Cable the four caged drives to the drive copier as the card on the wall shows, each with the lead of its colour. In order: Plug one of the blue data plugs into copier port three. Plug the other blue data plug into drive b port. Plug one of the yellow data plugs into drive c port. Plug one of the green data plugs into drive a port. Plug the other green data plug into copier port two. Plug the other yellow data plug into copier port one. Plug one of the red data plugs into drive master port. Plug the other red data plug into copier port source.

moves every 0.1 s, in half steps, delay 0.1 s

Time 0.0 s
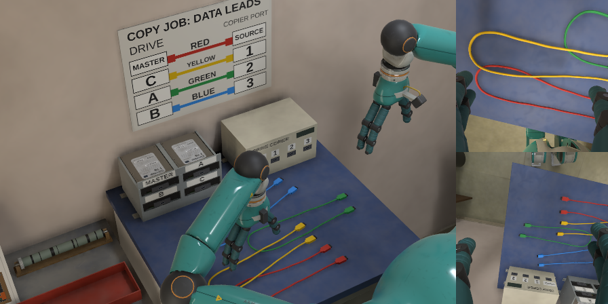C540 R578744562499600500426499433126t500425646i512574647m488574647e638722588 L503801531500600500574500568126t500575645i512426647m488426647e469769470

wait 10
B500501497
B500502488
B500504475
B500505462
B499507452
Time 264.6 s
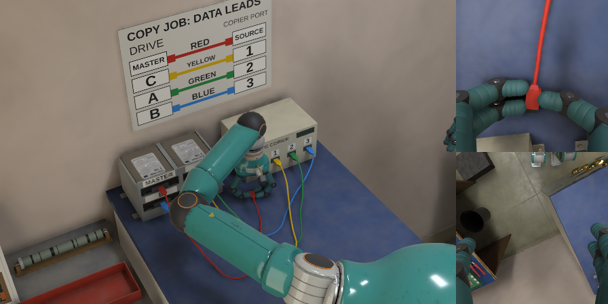C540 R629744551499600501400499496126t500425646i512574647m488574647e691722533 L504825599501600500404500472010t500515629i512489630m488487630e468777534

Lt500503500i500497500m500496500
Lt500503500i500497500
Li500497500
L500500500t500502500i500497500m500497501
L500500500500502500500
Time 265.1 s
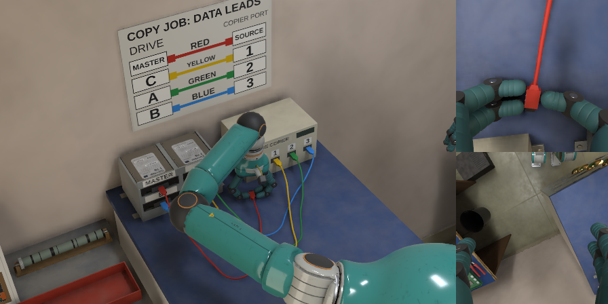C540 R629744551499600501400499496126t500425646i512574647m488574647e691722533 L504825599500600499404500471016t500518629i512485630m488484629e468777534

L500500500500510500500
L501500498500516500500t500499500m500498501
L501502498500512500500t500499500i500501500m500498501
hold
hold
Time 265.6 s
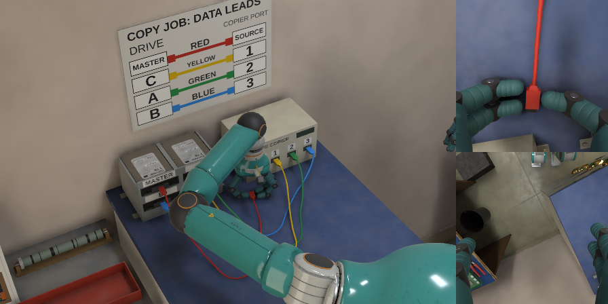C540 R629744551499600501400499496126t500425646i512574647m488574647e691722533 L504825599500600500402500480018t500518629i512484630m488483630e468777534

Lt500496501i500503501m500502501
Li500504501m500504501
Lt500496501i500504501
Lt500496500i500505500m500504500
L500502500t500501500i500499500m500502500
Lt500497497i500504498m500503498
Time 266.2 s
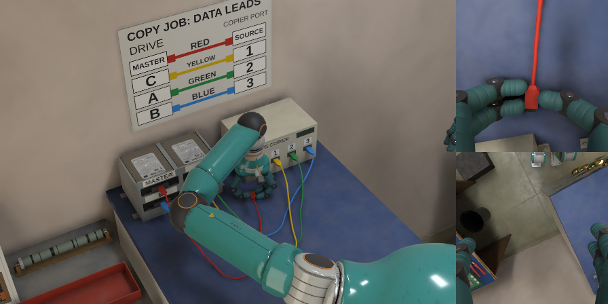C540 R629744551499600501400499496126t500425646i512574647m488574647e691722533 L505824599500600500402500480011t500514630i512487631m488486631e468777534

L500502500t500492494i500508495m500507496
L500500500t500487492i500511494m500510495
hold
Li500512494m500509496
Lt500488493
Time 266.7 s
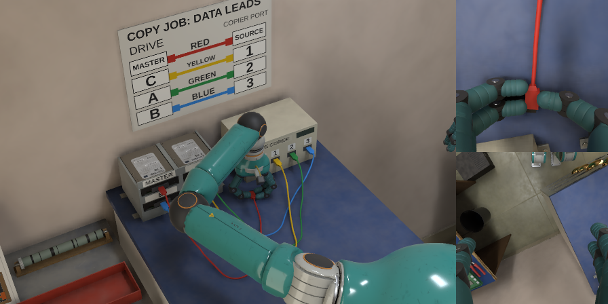C540 R629744551499600501400499496126t500425646i512574647m488574647e691722533 L505824598500600499402500480009t500513628i512488630m488488630e468777534

hold
Lm500510495
hold
L500496500
L500490500
L501480503500498500500
L504472505500494500500
L513462510502488501500
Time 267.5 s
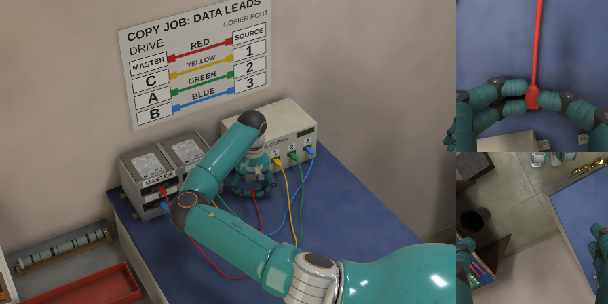C540 R629744551499600501400500496126t500425646i512574647m488574647e691722533 L505822599500600500402500479008t500513629i512488631m488488630e469776535

L520454517505480503500
L528466528509474505500
L533482535510474506500
L526496534509482505500
L515502525
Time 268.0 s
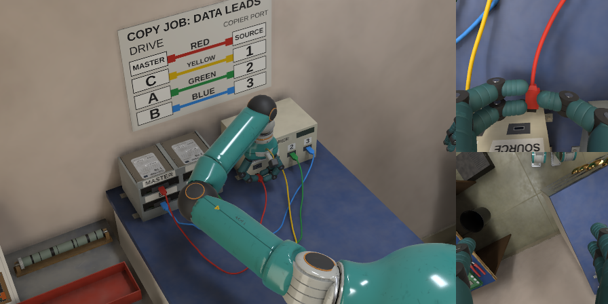C540 R629744551500600501400500496126t500425646i512574647m488574647e691722533 L510813604497600505408499462008t500513629i512488631m488488630e474774540

L506504513502498501500
hold
hold
hold
L495502509497500501500
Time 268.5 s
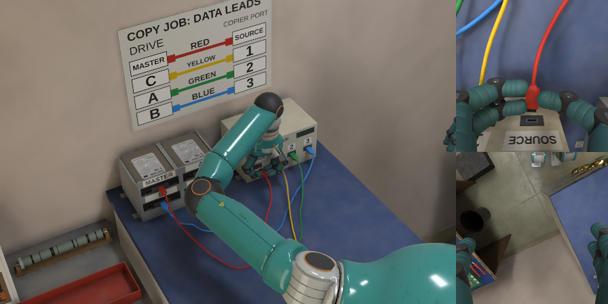C540 R629744551499600501400500496126t500425646i512574647m488574647e691722533 L512814608495600507409499458008t500513629i512488631m488488630e476774543

L490502517
L493500517497500501500
L494500510
L496500507
L497500505
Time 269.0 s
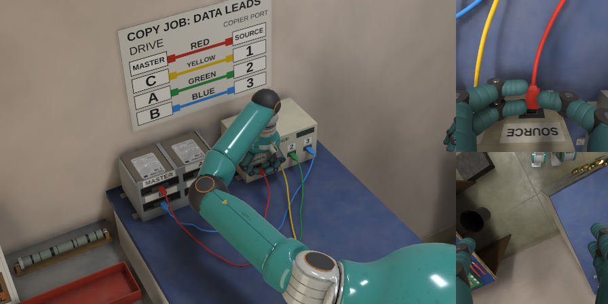C540 R629744551499600501400499496126t500425646i512574647m488574647e691722533 L510814611495600505409497458008t500513629i512488631m488488630e479774545

hold
hold
Li500512492m500509495
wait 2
L499498502499500502500
L499498502498500503500
L498498503501500498500
